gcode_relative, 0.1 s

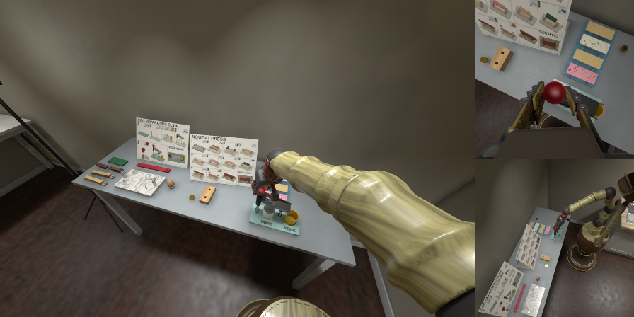R 511 193 223, 33 13 -94, 38 -93 0, 45. Camera 57 210 808, 73 15 -67, 20 -98 0

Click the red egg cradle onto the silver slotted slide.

G91 G1 X0.1 Y0.0 Z-2.4 A0.0 B0.0 C0.0 S36.1
